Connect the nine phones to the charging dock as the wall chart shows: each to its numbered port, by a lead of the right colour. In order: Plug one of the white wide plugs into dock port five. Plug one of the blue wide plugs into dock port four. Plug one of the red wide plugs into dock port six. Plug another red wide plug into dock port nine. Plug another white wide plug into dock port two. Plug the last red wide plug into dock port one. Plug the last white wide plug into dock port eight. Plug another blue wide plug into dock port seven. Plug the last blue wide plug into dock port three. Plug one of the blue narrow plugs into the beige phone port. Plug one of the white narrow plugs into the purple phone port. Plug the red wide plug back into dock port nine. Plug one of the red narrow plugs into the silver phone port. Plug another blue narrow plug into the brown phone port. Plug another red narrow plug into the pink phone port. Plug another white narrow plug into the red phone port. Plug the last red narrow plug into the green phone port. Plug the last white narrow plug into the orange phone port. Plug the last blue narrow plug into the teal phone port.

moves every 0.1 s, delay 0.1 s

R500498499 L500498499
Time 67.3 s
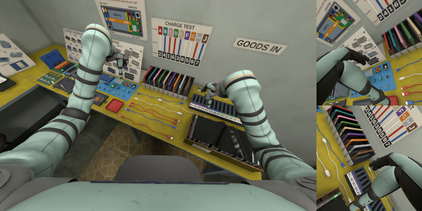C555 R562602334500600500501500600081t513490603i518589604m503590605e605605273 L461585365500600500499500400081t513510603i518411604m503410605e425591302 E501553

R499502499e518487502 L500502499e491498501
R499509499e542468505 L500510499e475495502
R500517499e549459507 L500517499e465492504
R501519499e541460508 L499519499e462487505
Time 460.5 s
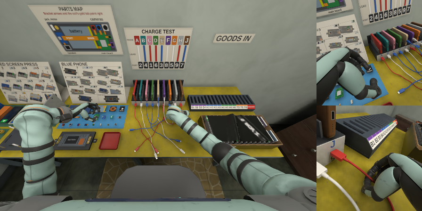C552 R548662358496591542600500509000t514534592i517542592m506536562e571615279 L433609323557582503504500400014t514479591i514442591m506463562e409619241 E500549

Rt501507499
Rt501503497
Rt502506496i501494496m500500498
Rm500500497
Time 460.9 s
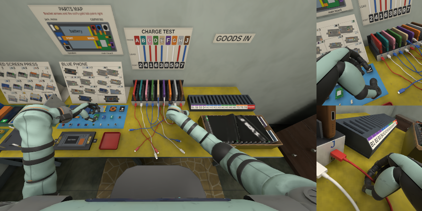C552 R548662358496591542600500509000t514535592i517543593m506536562e571615279 L433609323557582503504500400014t514479591i514442591m506463562e409619241 E500549

Ri500494496
R501497498m500500497
R501493494m500500497
R501490490500499500500
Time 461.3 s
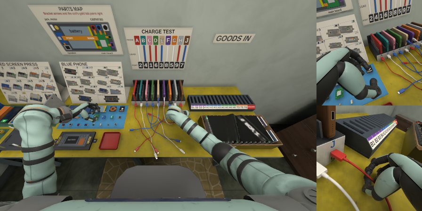C552 R548662358496591542600500509000t514535591i519541592m506536559e571615279 L433609323557582503504500400014t514479591i514442591m506463562e409619241 E500549

R502490488m500500497
R503492487500498500500e502508486
R503493486e500509483
R503494485500499500500m500501499
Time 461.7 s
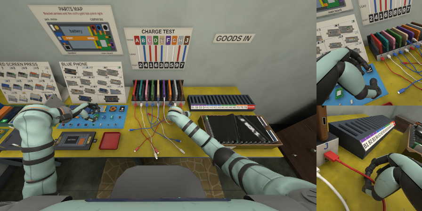C552 R548658353495591542599501511000t514535591i519541592m506536556e573618274 L433609323557582503504500400014t514479591i514442591m506463562e409619241 E500549

R503495486501499499500m500501499
R503496486501499499500
R503497485500498500500
R503497485e502506484
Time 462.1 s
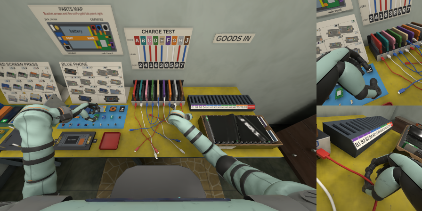C552 R549657347495591542599500513000t514535591i519541592m506537554e574621267 L433609323557582503504500400014t514479591i514442591m506463562e409619241 E500549

R503497484500499500500e499507482
R503497484500499500500e501506483
R504497484500498500500
R504498484
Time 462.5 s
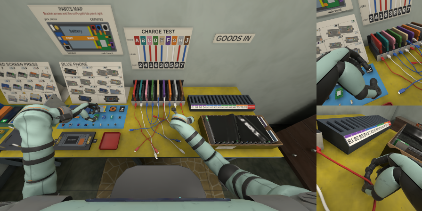C552 R551656340493591542599500515000t514535591i519542592m506537554e575624258 L433609323557582503504500400014t514479591i514442591m506463562e409619241 E500549

R503498484500499500500e501504483
R503498484500498500500e498505481
R503498485e501504483
R503499485500499500500
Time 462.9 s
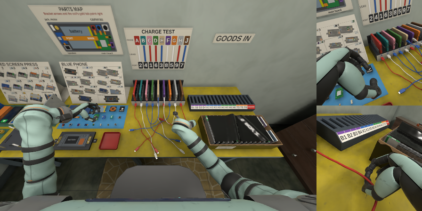C552 R552655334492591541598500518000t514535591i519542592m506537554e575626251 L433609323557582503504500400014t514479591i514442591m506463562e409619241 E500549

R503499485500498500500
R503499484
R503498483501499500500e500502482
R503498484501499500500e499502482
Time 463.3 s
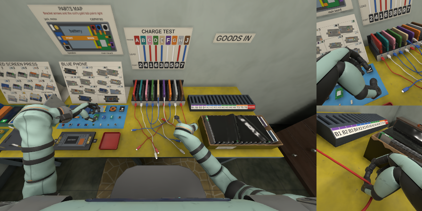C552 R553656328492591541598500519000t516535592i519542592m506537554e577627244 L433609322557582503504500400014t514479591i514442591m506463562e409619240 E500549

hold
R501498497500499500500
hold
hold
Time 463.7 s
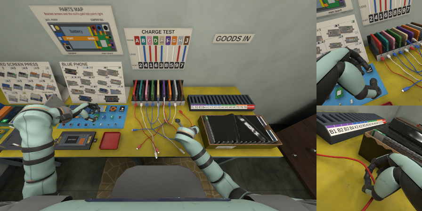C552 R553655325491591541598500521000t514536591i519542592m506537554e577627243 L433609323557582503504501400014t514479591i514442591m506463562e409619242 E500549

hold
R500499499
hold
hold
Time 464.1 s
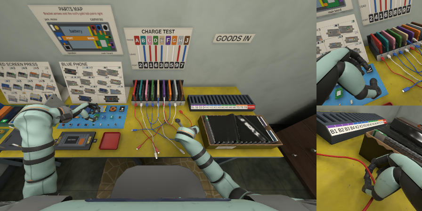C552 R553655325491591541598500521000t514536591i519542592m506537554e577627242 L433609323557582503504500400014t514479591i514442591m506463562e409619241 E500549

hold
hold
hold
R501498493500499500500
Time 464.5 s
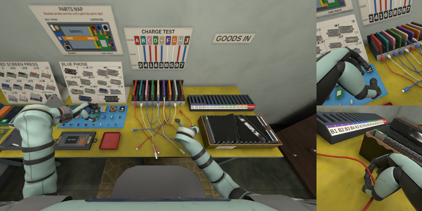C552 R553655325491591541598500521000t514536591i519542592m506537554e577627242 L433609323557582503504500400014t514479591i514442591m506463562e409619241 E500549

R502498486500498500500e502501485
R503497483500497500500e501501479
R503497482500497500500e502500480
R502498482500497500500e502499480
